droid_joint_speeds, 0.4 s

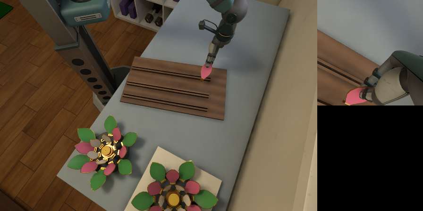R joints 35 58 68 54 -89, 533 -372 121, -35 -49 -80, 47 65 -60, 0, tips 14 37 125, 21 50 125, 4 54 125. Torso joints 686. Base. Camera 256 -769 710, 4 39 -92, 98 -19 -4

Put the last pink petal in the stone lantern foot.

[0.21, -0.58, 0.55, 0.02, 1.33, 1.00, 0.003, 0.002, -0.001, 0.000, 0.000, 0.000, 0.000, 0.000, 0.000, 0.000, 0.000, 0.000, 0.000]
